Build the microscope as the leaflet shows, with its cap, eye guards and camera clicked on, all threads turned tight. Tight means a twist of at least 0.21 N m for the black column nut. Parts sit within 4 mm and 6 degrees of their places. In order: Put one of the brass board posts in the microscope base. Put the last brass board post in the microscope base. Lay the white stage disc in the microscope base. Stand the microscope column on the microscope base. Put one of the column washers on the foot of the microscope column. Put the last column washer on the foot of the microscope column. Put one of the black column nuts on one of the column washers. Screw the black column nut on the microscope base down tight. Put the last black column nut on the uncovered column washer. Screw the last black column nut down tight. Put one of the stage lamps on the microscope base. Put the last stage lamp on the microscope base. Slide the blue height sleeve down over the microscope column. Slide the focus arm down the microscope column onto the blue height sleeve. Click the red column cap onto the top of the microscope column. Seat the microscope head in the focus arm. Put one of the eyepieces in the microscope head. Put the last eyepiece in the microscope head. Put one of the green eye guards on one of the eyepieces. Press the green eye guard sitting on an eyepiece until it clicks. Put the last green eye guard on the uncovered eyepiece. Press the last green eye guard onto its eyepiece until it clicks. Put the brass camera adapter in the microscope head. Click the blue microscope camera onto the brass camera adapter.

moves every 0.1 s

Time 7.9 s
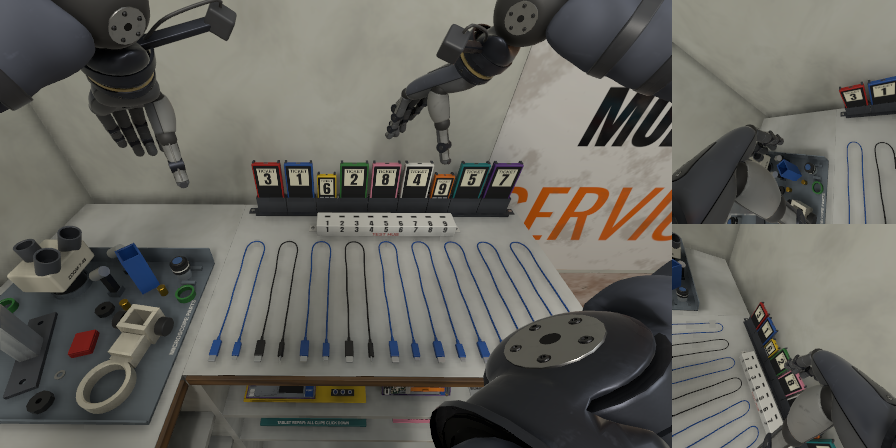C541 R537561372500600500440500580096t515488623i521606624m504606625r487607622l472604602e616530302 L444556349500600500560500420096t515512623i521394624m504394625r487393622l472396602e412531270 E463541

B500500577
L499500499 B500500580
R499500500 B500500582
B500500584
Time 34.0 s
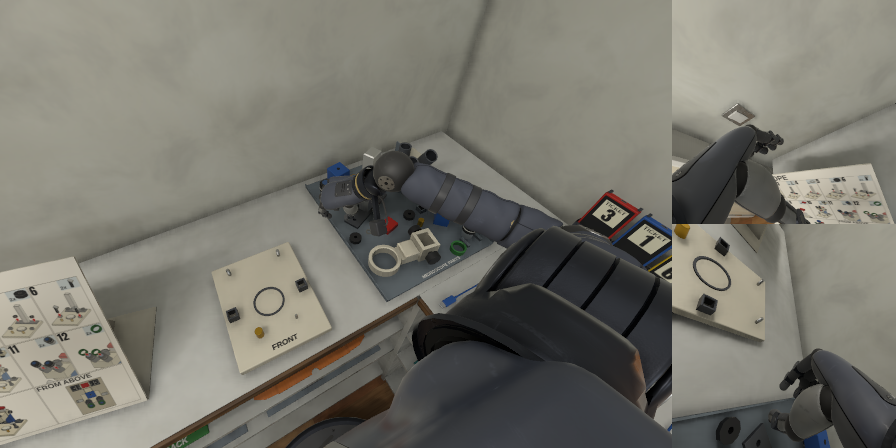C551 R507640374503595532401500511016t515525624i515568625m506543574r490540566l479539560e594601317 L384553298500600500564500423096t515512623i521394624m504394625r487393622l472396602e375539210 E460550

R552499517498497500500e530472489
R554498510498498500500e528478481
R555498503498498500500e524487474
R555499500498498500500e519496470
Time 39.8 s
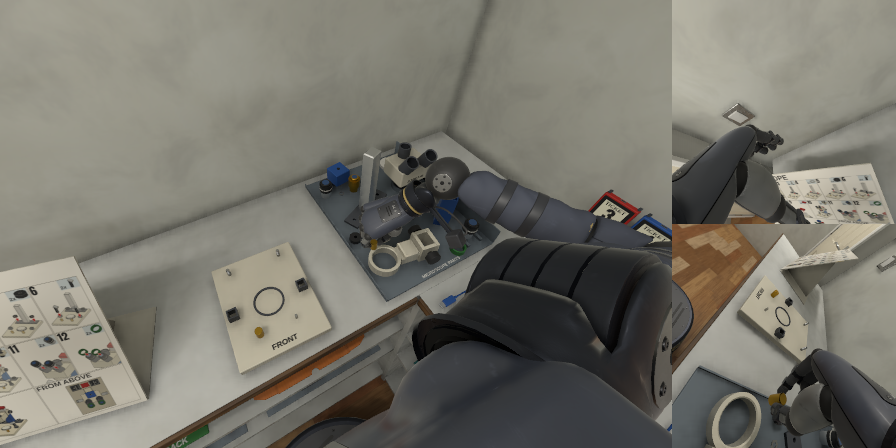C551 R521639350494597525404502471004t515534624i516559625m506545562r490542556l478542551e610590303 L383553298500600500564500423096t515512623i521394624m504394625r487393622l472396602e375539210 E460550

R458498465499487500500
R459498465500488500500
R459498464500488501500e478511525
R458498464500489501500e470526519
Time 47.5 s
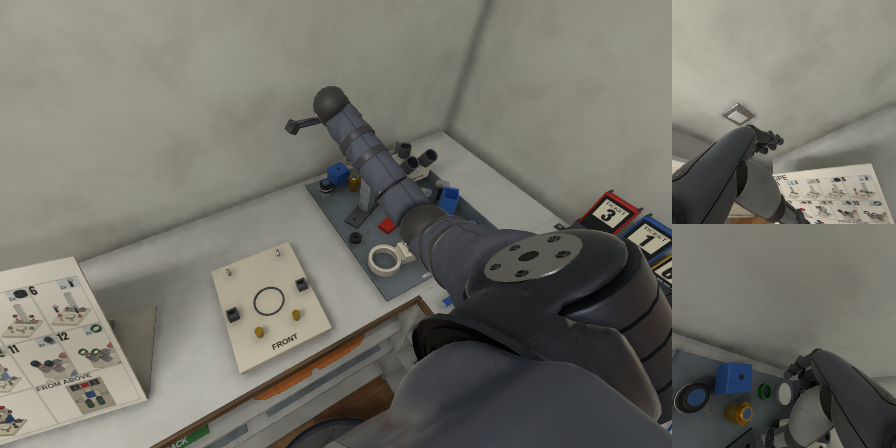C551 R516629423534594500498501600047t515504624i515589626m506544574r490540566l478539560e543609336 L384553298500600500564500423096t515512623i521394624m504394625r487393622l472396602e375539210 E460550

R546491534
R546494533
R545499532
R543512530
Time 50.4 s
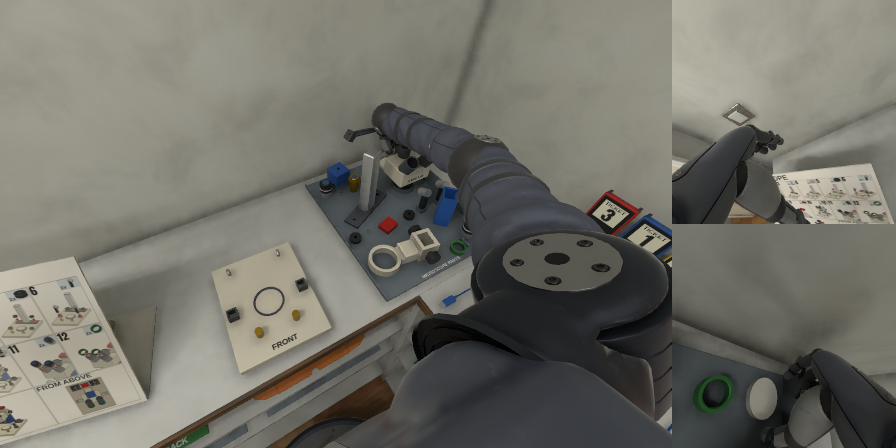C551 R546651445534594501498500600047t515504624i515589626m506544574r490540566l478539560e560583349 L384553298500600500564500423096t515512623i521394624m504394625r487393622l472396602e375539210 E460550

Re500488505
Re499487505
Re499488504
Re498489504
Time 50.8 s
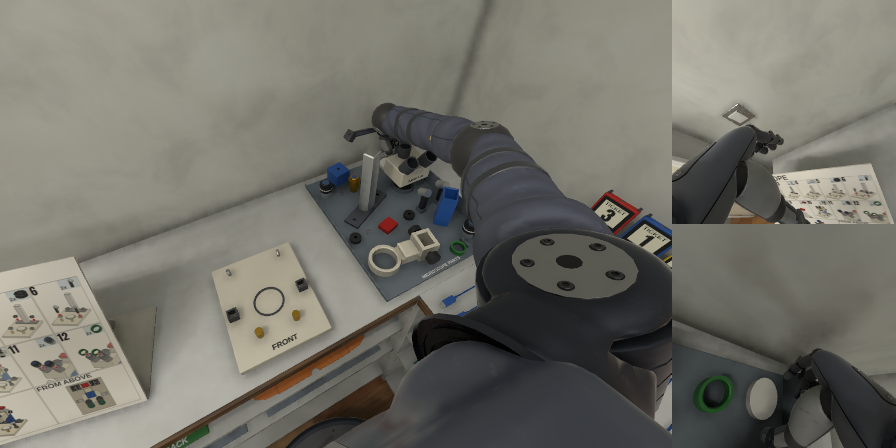C551 R546651445534594501498500600047t515504624i515589626m506544574r490540566l478539560e560577350 L384553298500600500564500423096t515512623i521394624m504394625r487393622l472396602e375539210 E460550

Re497489505
Re496488505
Re496489504
R500499500
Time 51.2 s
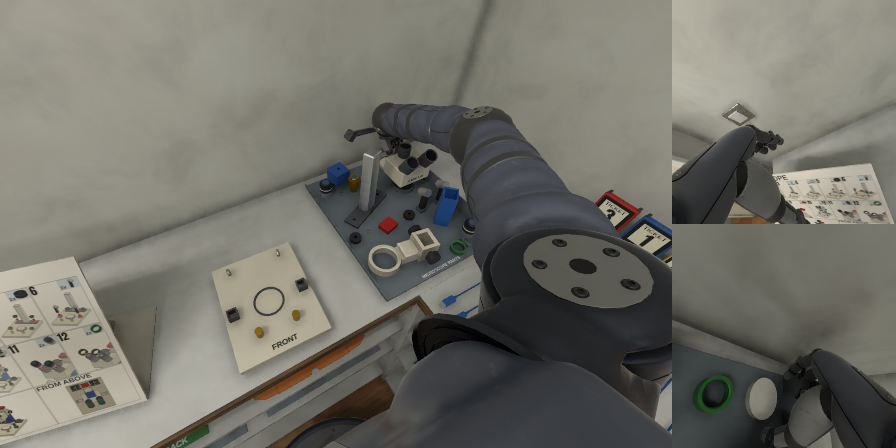C551 R546651445534594501498500600047t515504624i515589626m506544574r490540566l478539560e559572352 L383553298500600500564500423096t515512623i521394624m504394625r487393622l472396602e375539210 E460550

hold
hold
hold
R498509500
R497518501
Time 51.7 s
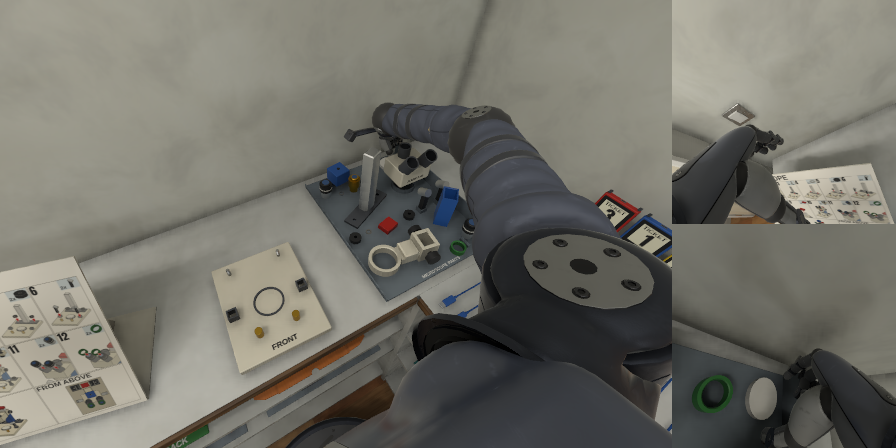C551 R546652445534594501498500600047t515504624i515589626m506544574r490540566l478539560e558573352 L383553298500600500564500423096t515512623i521394624m504394625r487393622l472396602e374539210 E460550

R497519501
R499514500
R500507500
R501502500
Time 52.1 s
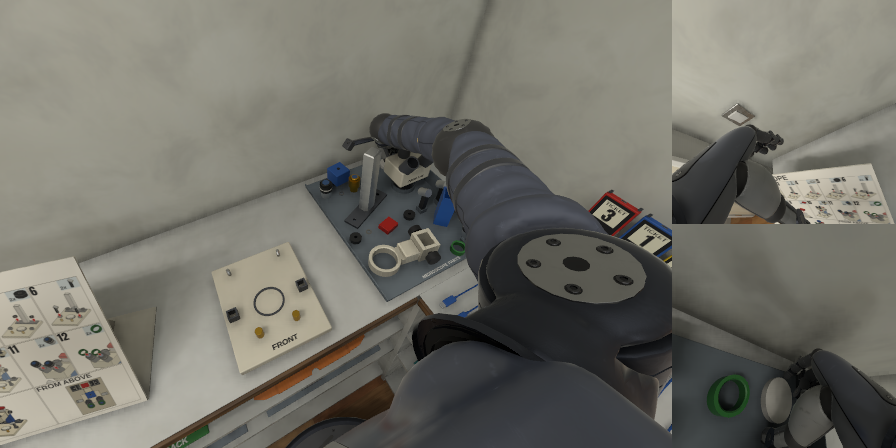C551 R545658445534594500497500600047t515504624i515589626m506544574r490540566l478539560e553578352 L384553298500600500564500423096t515512623i521394624m504394625r487393622l472396602e375539210 E460550

hold
Rt500504500i500497500
Rt500512500i500489500
Ri500489500
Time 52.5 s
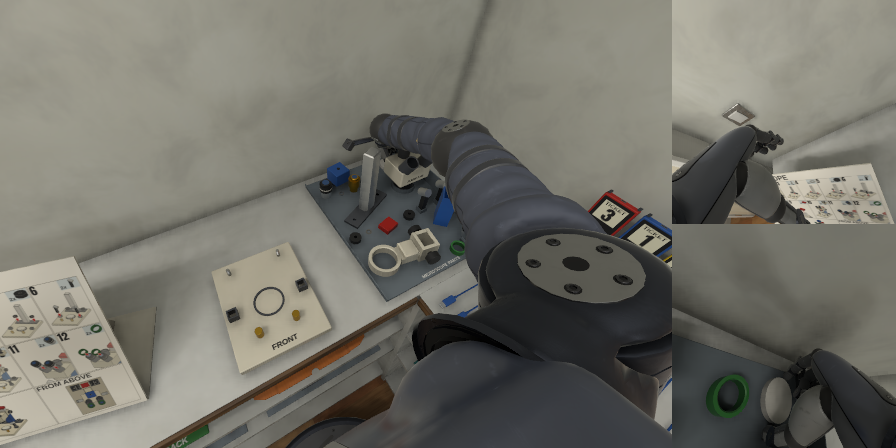C551 R545658445534594501497500600041t515508625i515585626m506544574r490540566l478539560e553578352 L384553298500600500564500423096t515512623i521394624m504394625r487393622l472396602e375539210 E460550

Rt500510500i500489500
Rt500501500i500498500
Rt500507499i501492499m500500499r500500499l501500498
Rt501514498i502486498m500500497r500500497
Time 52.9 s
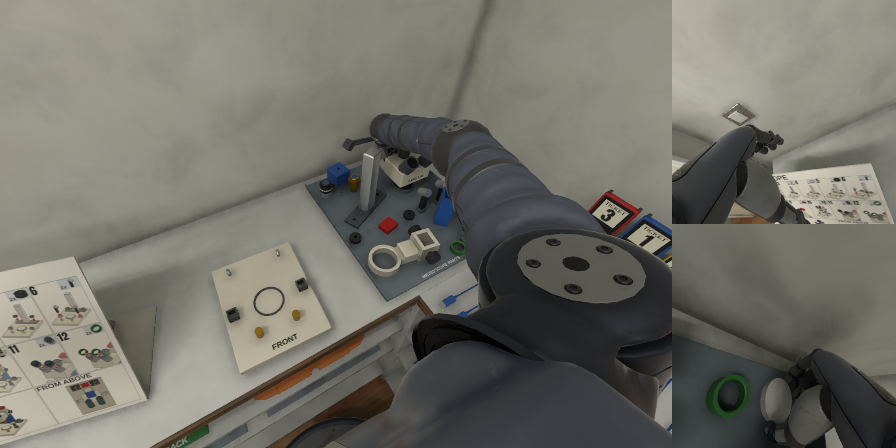C551 R545658445534594501497500600035t515512624i515580625m506544573r490540565l479539559e553578352 L384553298500600500564500423096t515512623i521394624m504394625r487393622l472396602e375539210 E460550

Rt501517498i502483498l501500497
Rt501519497i502481497m500500497r500500497
Rm500500497r500500497l501500497
R500499499m500500497r500500497
R500495500m500500497r500500497l500500498
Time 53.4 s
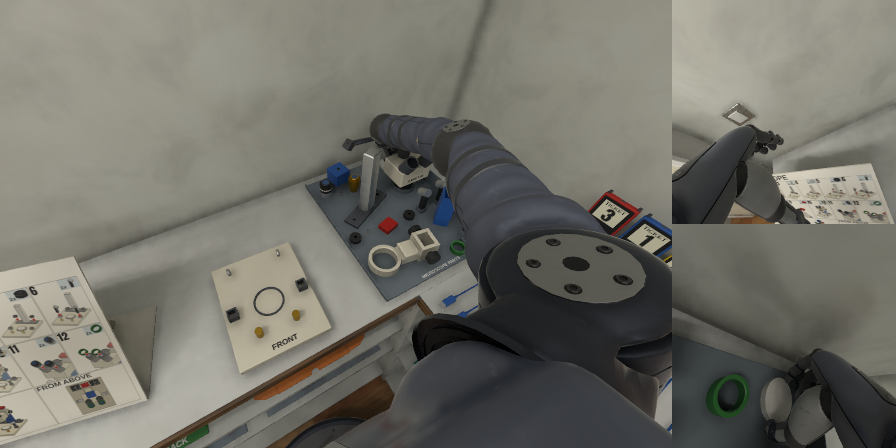C551 R545658445534594501497500600034t515513624i515580625m506544569r490540561l479539555e553577352 L384553298500600500564500423096t515512623i521394624m504394625r487393622l472396602e375539210 E460550

R500490500m500500497r500501497l500500498
R500486500
R500485500t502518498m500500497r500501498l500501498
R500487500
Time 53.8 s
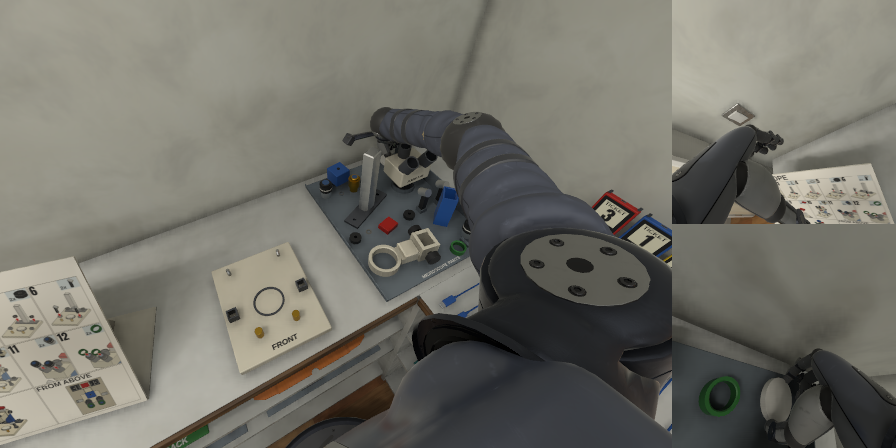C551 R545653445534594501497500600034t515513624i515580625m507544565r491541558l479539553e556574352 L383553298500600500564500423096t515512623i521394624m504394625r487393622l472396602e374539210 E460550

R500489500e505490501
R500494500m500501498r499501499l500501499
R500497500
hold
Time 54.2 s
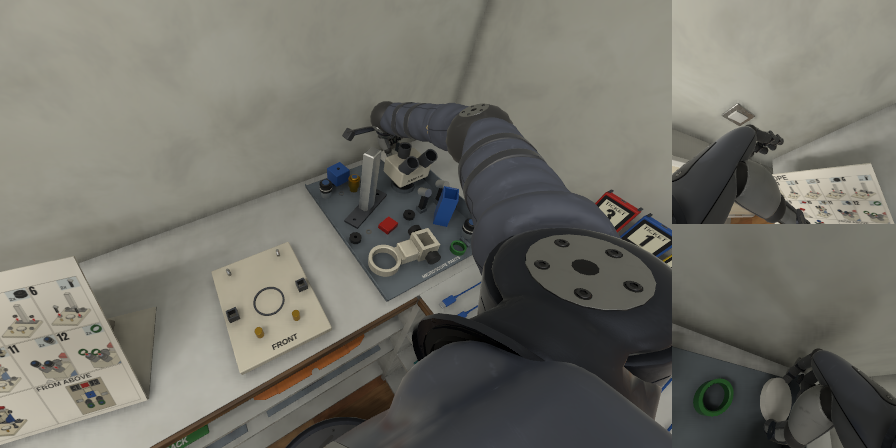C551 R545650445534594501497500600034t515513624i515580625m507545563r490542557l478541551e558572352 L384553298500600500564500423096t515512623i521394624m504394625r487393622l472396602e375539210 E460550

Rr500502499l500501499
R500498500
R500486500
R499472499
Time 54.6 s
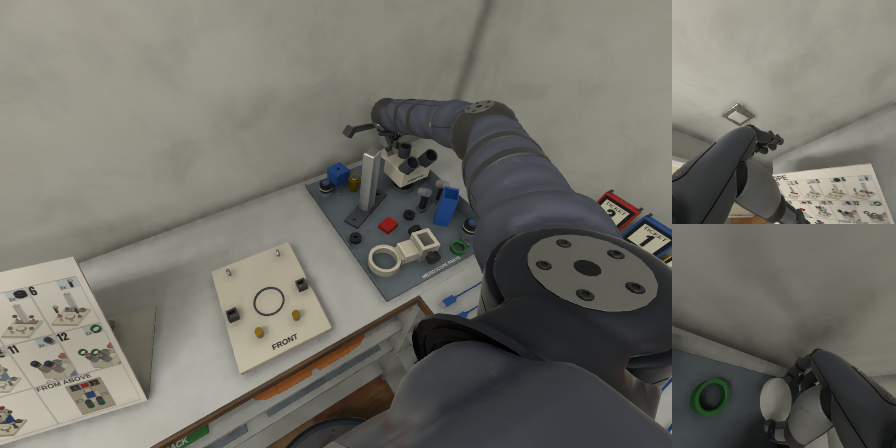C551 R546646445534594501497500600034t515513624i515580625m507545562r490543556l478542550e559570352 L384553298500600500564500423096t515512623i521394624m504394625r487393622l472396602e375539210 E460550

R497458496
R493451493
R486450487
R478456480e515479498
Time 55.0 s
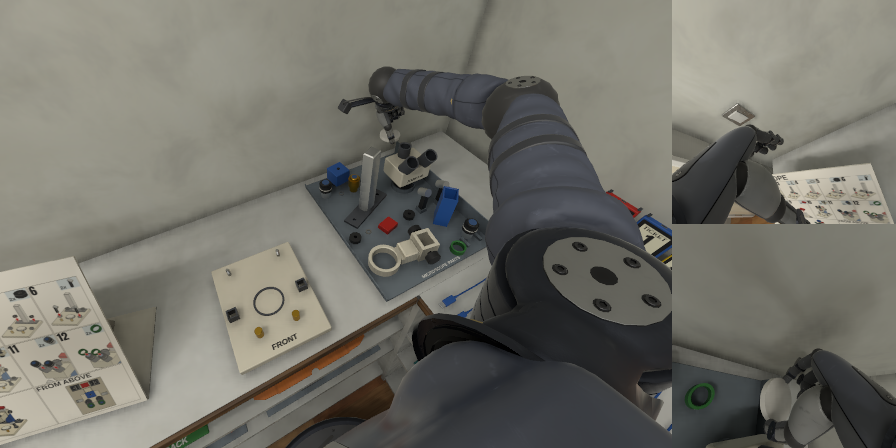C551 R541626441534594501497500600034t515513624i515580625m507545562r490543556l478542550e568561351 L383553298500600500564500423096t515512623i521394624m504394625r487393622l472396602e374539210 E460550

R470468473e510482498
R465481467
R461493464
R460503463
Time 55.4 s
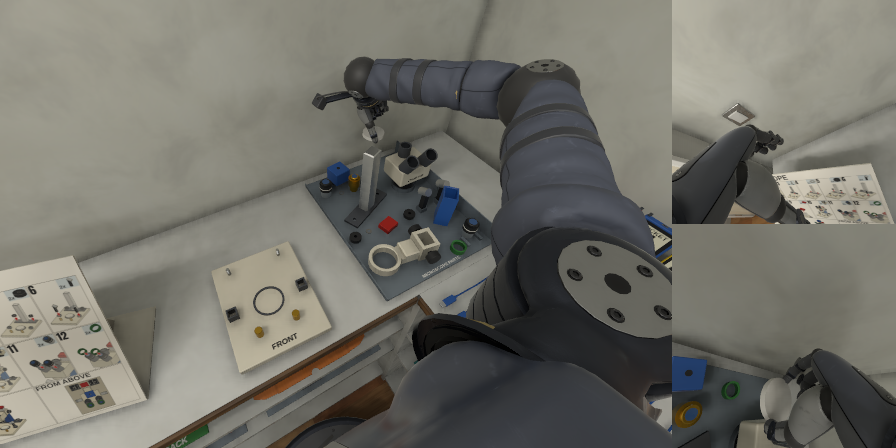C551 R528619430534594501497499600034t515513624i515580625m507545562r490543556l478542550e571555351 L384552298500600500564500423096t515512623i521394624m504394625r487393622l472396602e375539210 E460550

R460510463
R460513463499499500500e485502505
R461513463e484500505
R463513461499499500500
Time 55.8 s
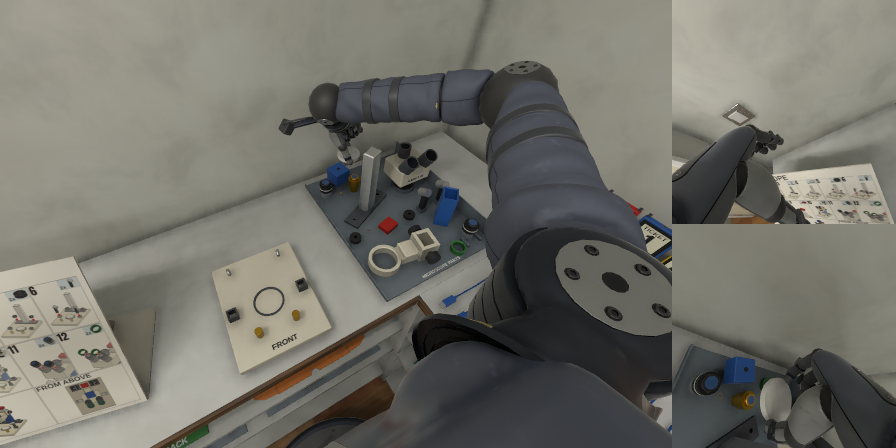C551 R509624412534594501496500600034t515513624i515580625m507545562r490543556l478542550e566556352 L383553298500600500564500423096t515512623i521394624m504394625r487393622l472396602e375539210 E460550

R465513460500499499500
R466513459500499500500
R468514457499499500500
R470513457499498500500e478507503
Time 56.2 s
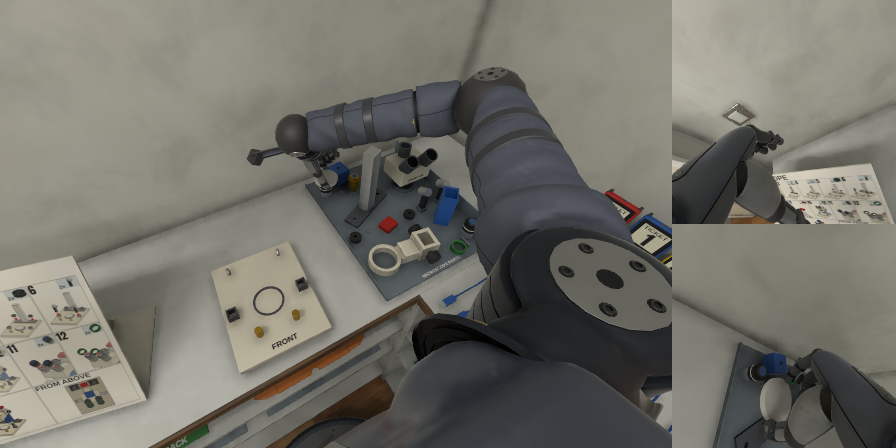C551 R495630394534594502495500600034t515513624i515580625m507545562r490543556l478542550e557560354 L384553298500600500564500423096t515512623i521394624m504394625r487393622l472396602e375539210 E460550

R471513455e476506503
R473513454500499500500e476508502
R476514452500499500500e473511501
R477513452500499500500e473511500
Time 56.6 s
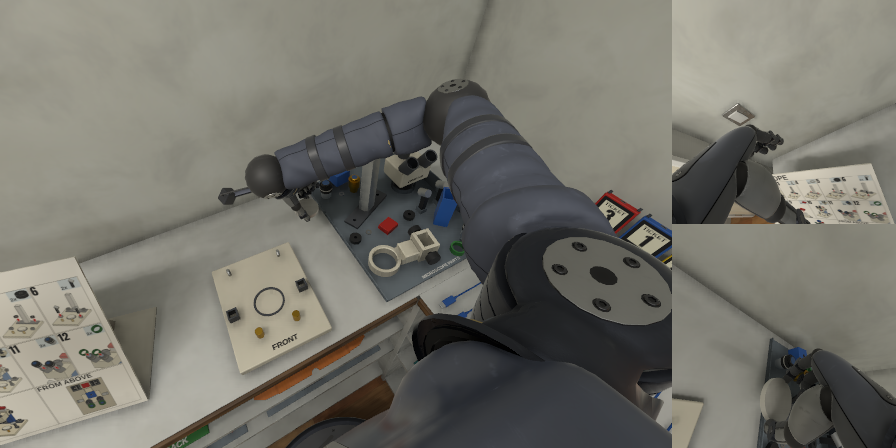C551 R484636374534594503493499600034t515513624i515580625m507545562r490543556l478542550e547564355 L384553298500600500564500423096t515512623i521394624m504394625r487393622l472396602e375539210 E460550

R480514451e472512499
R481512451499499500500t500519497e471514497
R482513450499498500500e471514496
R482513450
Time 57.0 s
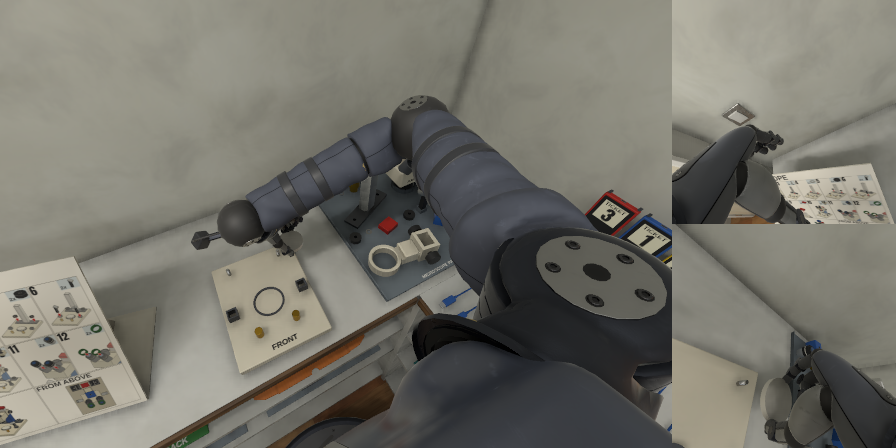C551 R475642354534594504490500600034t515513624i515580625m507545562r490543556l478542550e535569354 L384553298500600500564500423096t515512623i521394624m504394625r487393622l472396602e375539210 E460550

R482513449500499500500e464516491
R481512449e458506490
R483512453e453496488
R485512459500499499500e455491487
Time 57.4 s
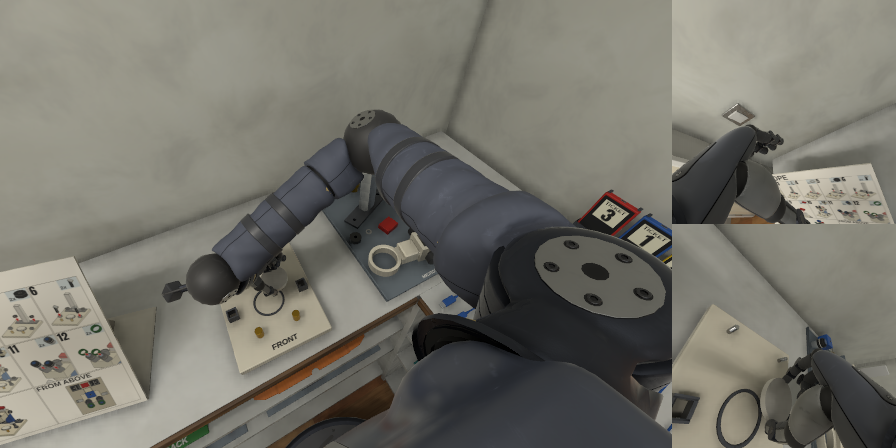C551 R468647333534594504490499599034t515513624i515580625m507545562r490543556l478542550e517572350 L384553298500600500564500423096t515512623i521394624m504394625r487393622l472396602e375539210 E460550

R490514472e468498488
R495516485e484506492
R499512494e495507496
hold
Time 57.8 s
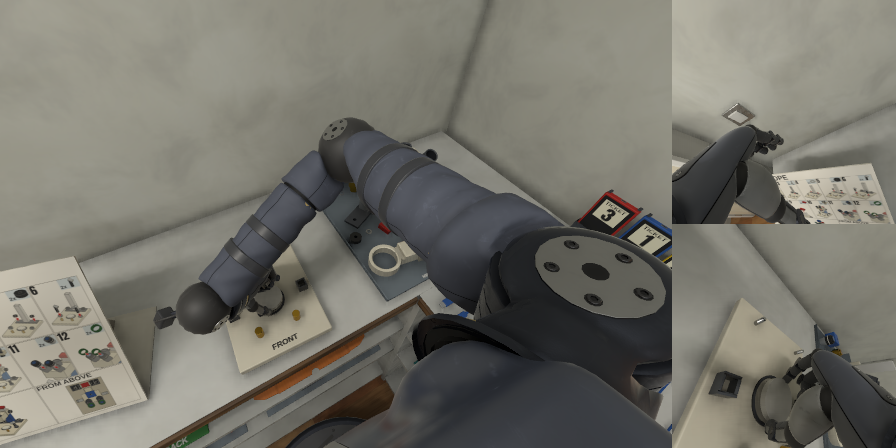C551 R466652327534594504489500599034t514513624i515580625m507545562r490543556l478542550e508573346 L384553298500600500564500423096t515512623i521394624m504394625r487393622l472396602e375540210 E460550

hold
hold
hold
R500501500500500501500
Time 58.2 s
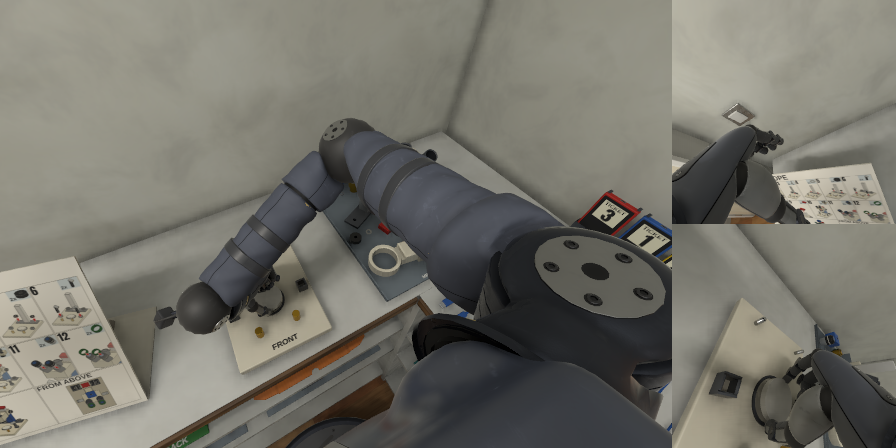C551 R466652327534594504489500599034t514513624i515580625m507545562r490543556l478542550e508573346 L384553298500600500564500423096t515512623i521394624m504394625r487393622l472396602e375540210 E460550

R500503500
R500504500499500501500t502518497
R499504500
R500504500
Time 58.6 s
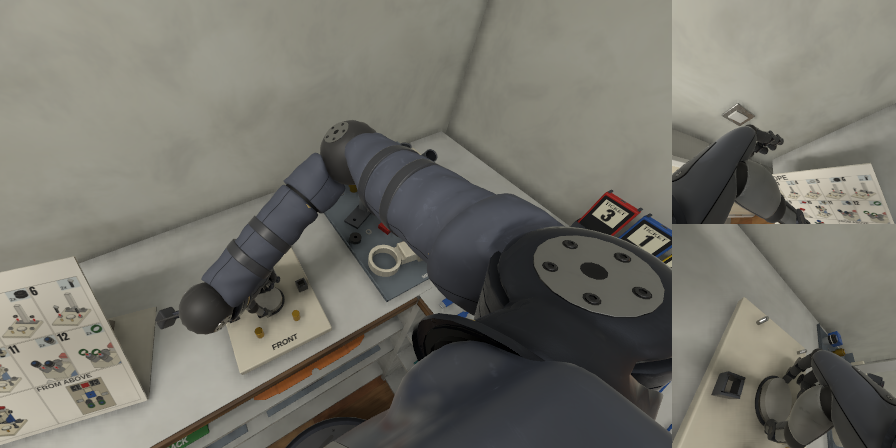C551 R465654327533594503489500599034t515513624i515580625m507545562r490543556l478542550e509574346 L384553298500600500564500423096t515512623i521394624m504394625r487393622l472396602e375540210 E460550

R500504499
R500503500
hold
hold
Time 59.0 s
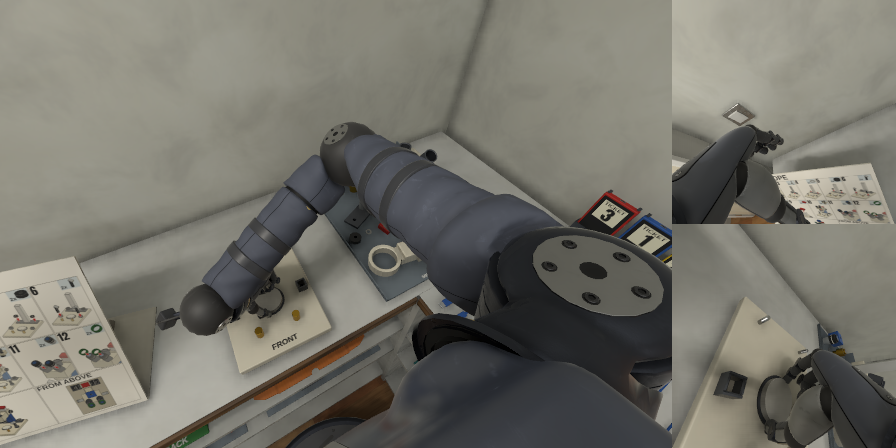C551 R465655327533594504489500599034t515513624i515579625m507545562r490543556l478542550e508575346 L383553298500600500564500423096t515512623i521394624m504394625r487393622l472396602e374540210 E460550

hold
Rt502517498i502484498m500500501
Rt501509501i502495501m499497512r500500501
Rt501496502i504508502m498504537r500499502l500499501
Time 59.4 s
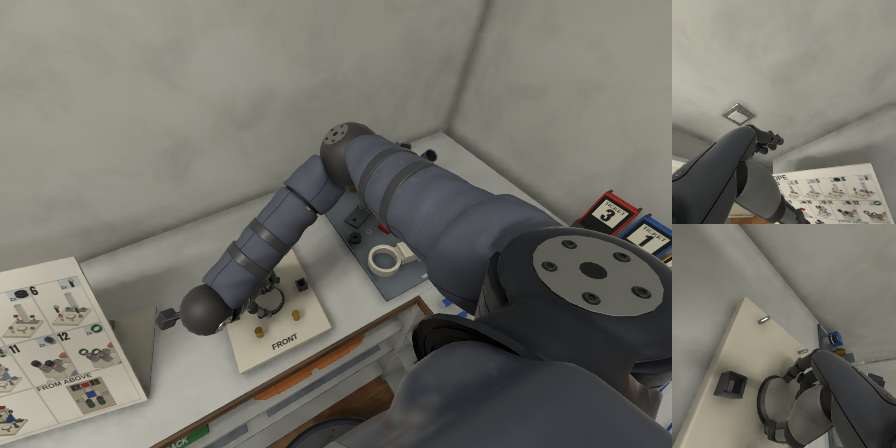C551 R465655327533594504489500599034t515513625i515580626m506542570r490543556l478542550e508575346 L383553298500600500564500423096t515512623i521394624m504394625r487393622l472396602e374540210 E460550

Rt501482500i504520500m499539557r500498506l501499503
Rt500477498i505521499m502556548r500498507l501498506
Ri503516497m503550523r500499504l501498507
Rt500490498i503507498m500531506r500500502l500499505
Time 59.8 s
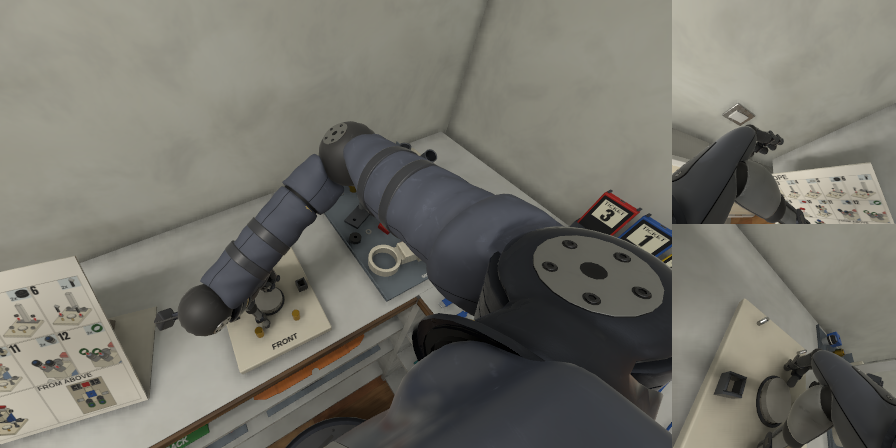C551 R465654327533594504489499599091t515490624i521603625m506588625r490541563l479539557e508575347 L383553298500600500564500423096t515512623i521394624m504394625r487393622l472396602e374540210 E460550

Rt500496499i504504499m501528503r500500502
Rm500514500l500500502
Rm500506500r500500502
R502494501t500508501i501488501m500489499r500499502
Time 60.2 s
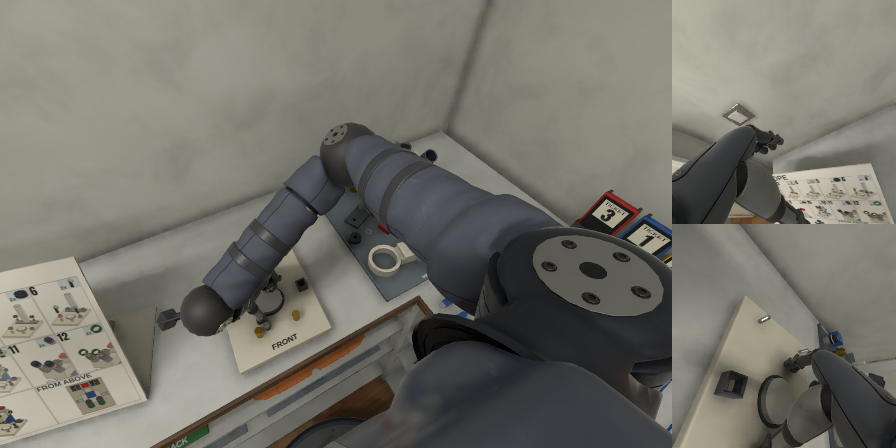C551 R465655327533594504489500599096t515488623i523606624m507607626r490541565l478539560e508575346 L383553298500600500564500423096t515512623i521394624m504394625r487393622l472396602e374539210 E460550

R504485504t500511501
R510477513500499501500t500513501i500487500m500489500
R519473524500496502500t500513500i500488500m500487500e531475517
R526471532499493503500t500512500i500487500m500488500e545468520
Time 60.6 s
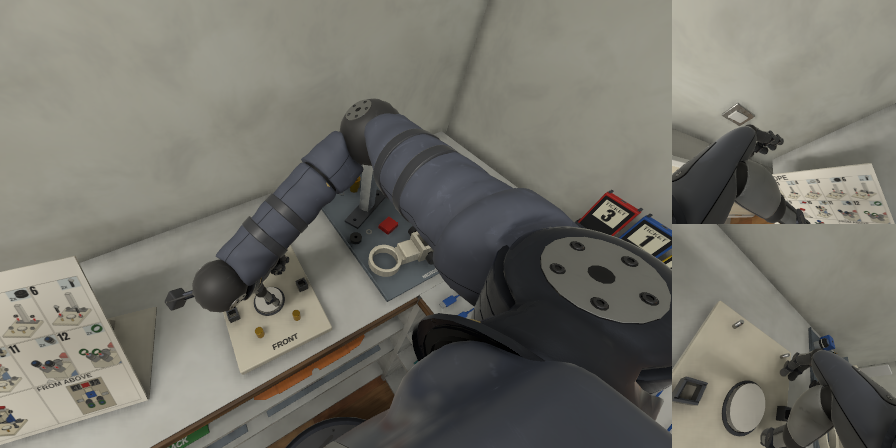C551 R471645334531595505485500599067t515505624i523587625m506588625r490540566l478539560e516568350 L384553298500600500564500423096t515512623i521394624m504394625r487393622l472396602e375539210 E460550

R530471534499490504500t500513500i500488500m500488500e556467518
R531471535499488505500t500512500i500494500m500489500e564467513
R530470535498487505500t500504500i500499500m500498500r500500499l500500499e572471507
R530470535498486505500i500497500m500498500r499500500e578477498
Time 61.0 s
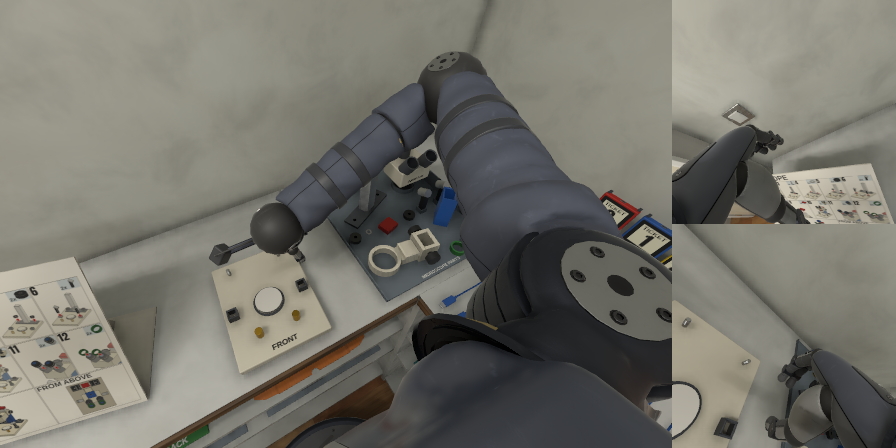C551 R484633349523597507468501595048t515516624i523579625m507579625r490540566l478539559e543555356 L384553298500600500564500423096t515512623i521394624m504394625r487393622l472396602e375540210 E460550

R530470535498485506500t500499500i500499500m500499500r499500500e583481489
R531471535497485506500t500507499i500496499m500495499r500500499e582488479
R530470536497485506500t500503500i500498500m500497500r501500500l501500500e579493472
R530470536497485506500t500504500i500497500m500498500e571502466
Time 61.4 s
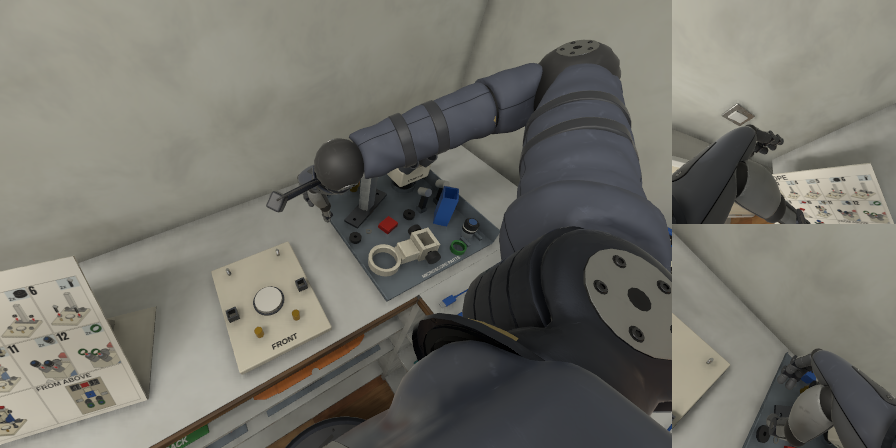C551 R496620364513599507447500585041t515519624i523575625m506575625r490540565l479539559e577550348 L384553298500600500564500423096t515512623i521394624m504394625r487393622l472396602e374540210 E460550

R531469537497485505500t500509499i500494500m500495500r500501498l501501498
R531471536496485505500t500499500i501500500m500500501r500500501l500500501
R529470537496485505500t500497500i500502500m500502500r500500501l500500501
R530471537497486504500
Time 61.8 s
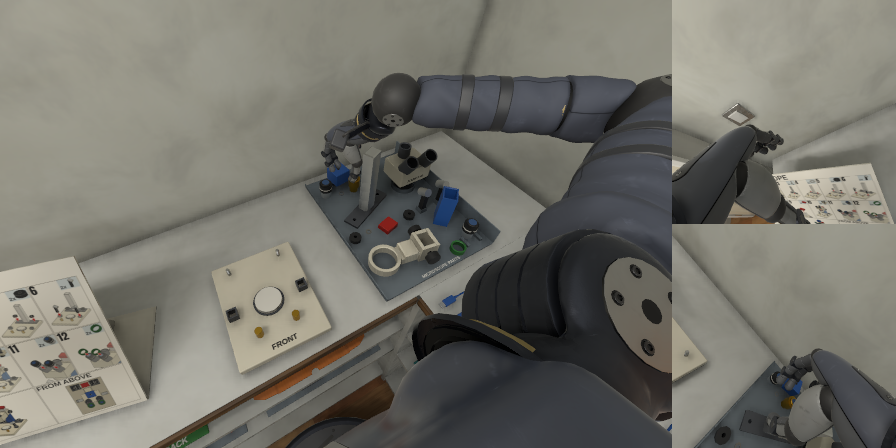C551 R509607379504600503430500572039t515520624i524574625m506574625r490540566l479539560e598553334 L383553298500600500564500423096t515512623i521394624m504394625r487393622l472396602e374539210 E460550

R530472537497488503500m500501500
R529480536497490503500
R528495534498492502500
R524508528499494501500
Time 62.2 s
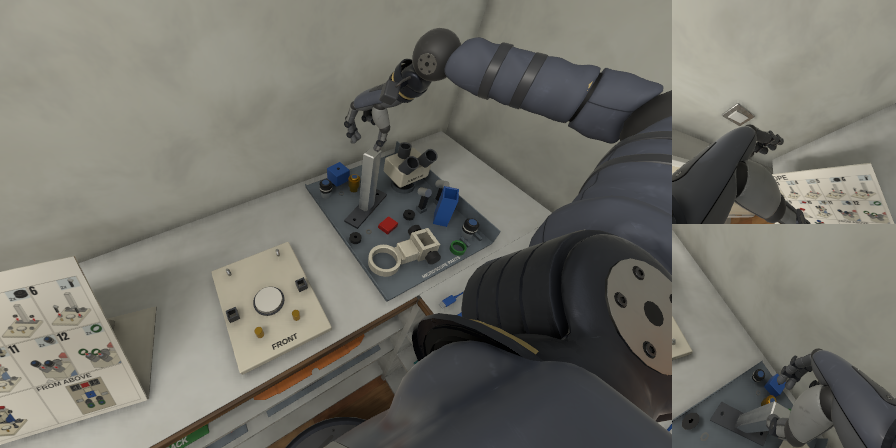C551 R521601394500600500421500562041t515519624i523575625m507575625r490540566l479539560e602554330 L384553298500600500564500423096t515512623i521394624m504394625r487393622l472396602e375539210 E460550

R517516520
R509515512
hold
R500501500
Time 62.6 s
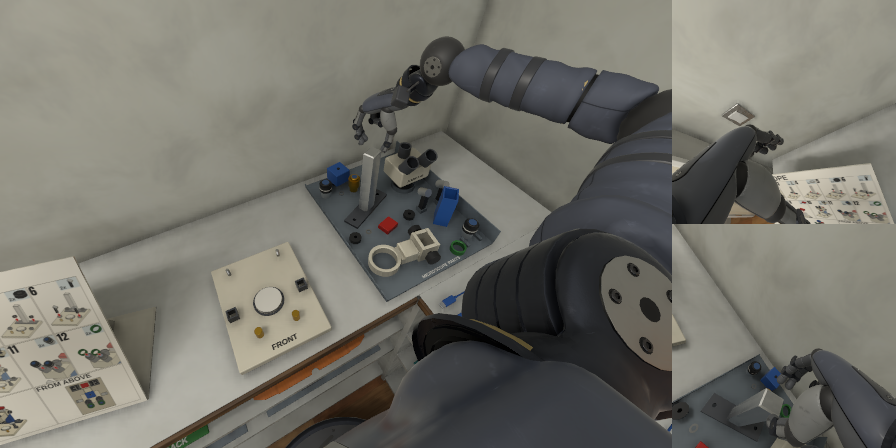C551 R524606398500600499420500561041t515519624i523575625m507575625r490540566l479539560e602554330 L383553298500600500564500423096t515512623i521394624m504394625r487393622l472396602e375539210 E460550

hold
hold
R501507500
R501514499500500499500
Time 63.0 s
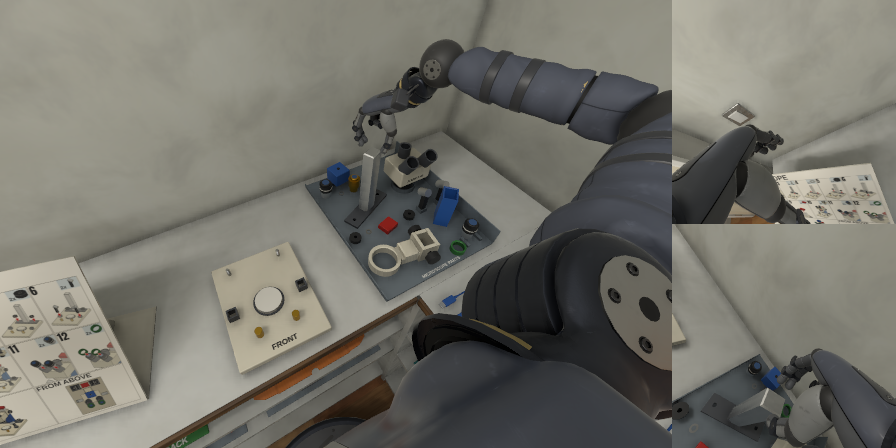C551 R525608398500600500420500561041t515519624i523575625m507575625r490540566l479539560e602555330 L383553298500600500564500423096t515512623i521394624m504394625r487393622l472396602e375539210 E460550

R500517499
R499516499
R500513500
R501510500
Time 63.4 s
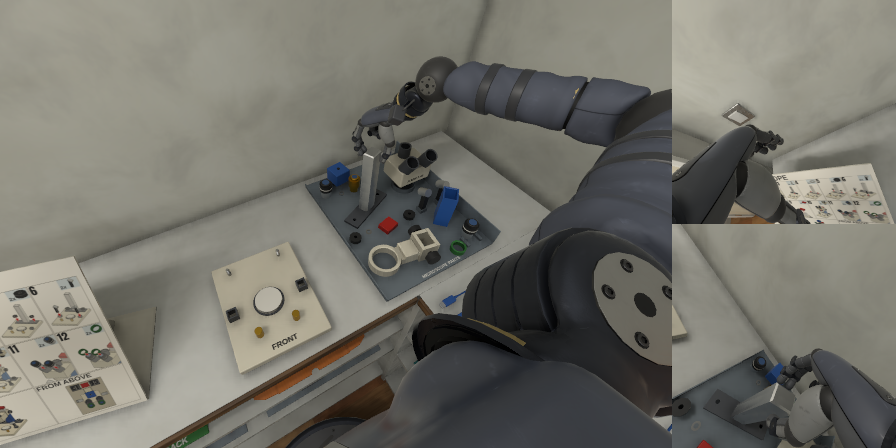C551 R524614398501600500420501561041t515519624i523575625m507575625r490540566l479539560e601555331 L384553298500600500564500423096t515512623i521394624m504394625r487393622l472396602e375539210 E460550

hold
hold
hold
Rt500505500i500496500m500495500
hold
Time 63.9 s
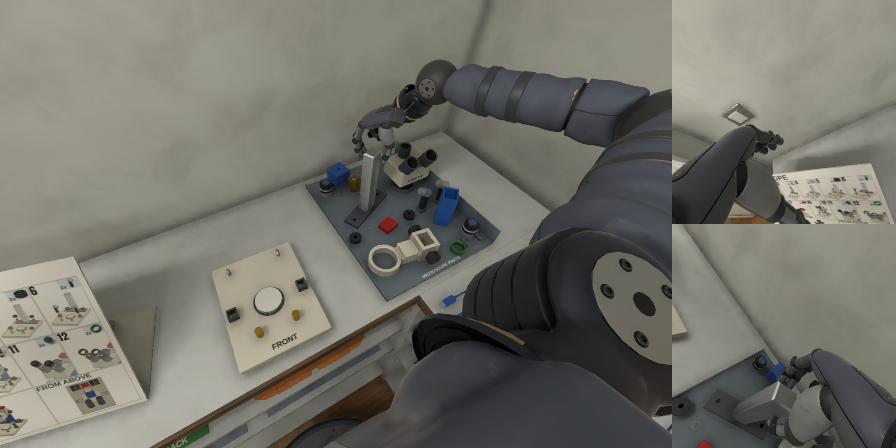C551 R525615398501600500420501561036t515521624i523572625m506572625r490540566l479539560e601555331 L384553298500600500564500423096t515512623i521394624m504394625r487393622l472396602e375539210 E460550

Ri500496500m500495500
Rt500503500i500496500m500495500
Rt500503500i500496500m500495500
Rt500503500i500496500m500499500
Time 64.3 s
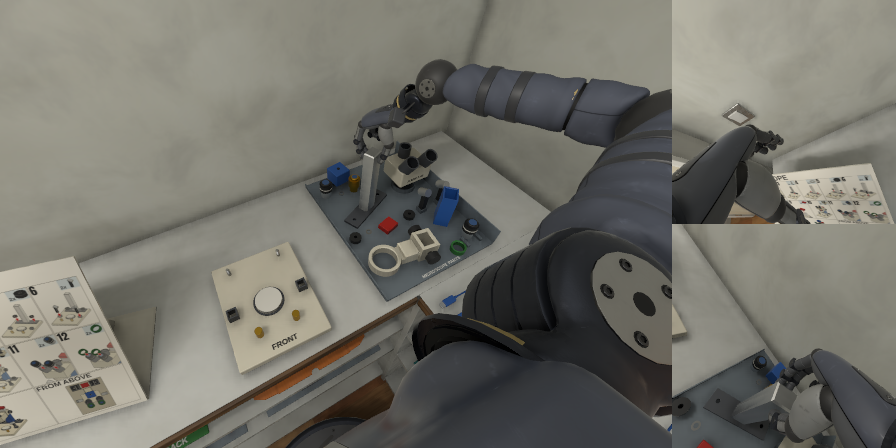C551 R525615398501600500420501561027t515525624i523568625m507567626r490540566l479539560e601555331 L384553298500600500564500423096t515512623i521394624m504394625r487393622l472396602e375539210 E460550

Rt500503500i500496500
Rt500501500i500501500
Rt500509498i500496499m500493498r500500499l500500499
Rt501519494i499490497m499488496r500500497l500500497
Rt503526491i498486496m499485494l501500497
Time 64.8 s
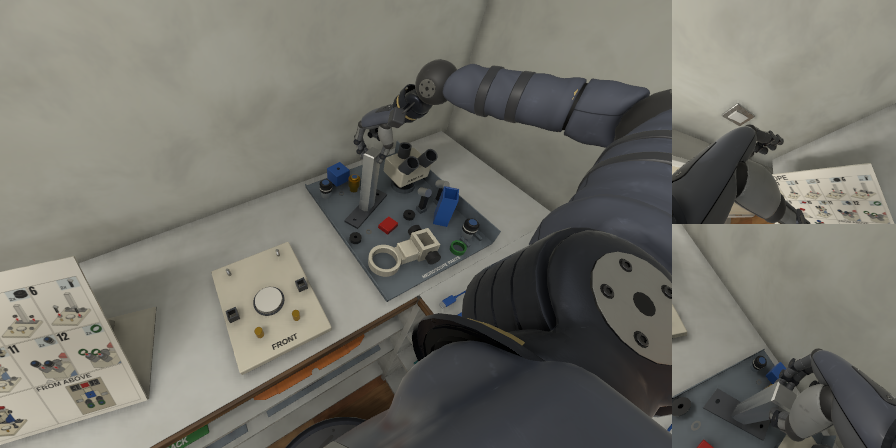C551 R525615398501600500420501561024t515528624i524566625m507566625r490540565l479539558e601555331 L384553298500600500564500423096t515512623i521394624m504394625r487393622l472396602e375539210 E460550

Rr500500497
Rt503526491i498486496m499485494r500500497l501501497
hold
R500497500r500500497l500500498
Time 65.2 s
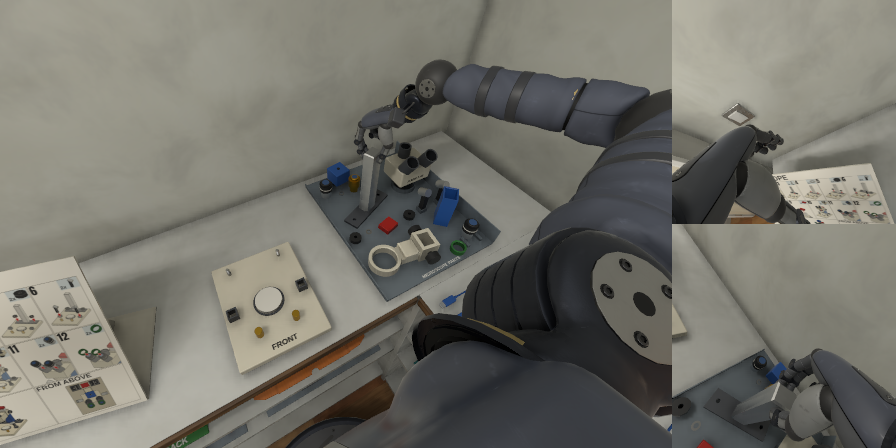C551 R525615398501600500420501561022t515528624i523566625m506565625r491540561l479540555e601555331 L384553298500600500564500423096t515512623i521394624m504394625r487393622l472396602e375539210 E460550

R500493500i499487496m500487495r500500497l500500498
R500487500
R499482500t502527490r499501498l500501498
R499481499
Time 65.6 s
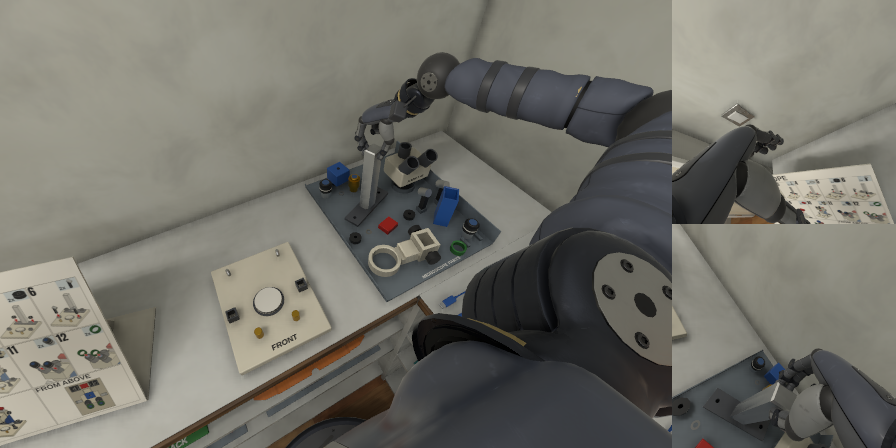C551 R525612398501600499420501561023t516528624i524565625m506565625r491540558l479540553e602555330 L383553298500600500564500423096t515512623i521394624m504394625r487393622l472396602e374539209 E460550

R499482498
R499486499m499486494r500501499l500501499
hold
hold
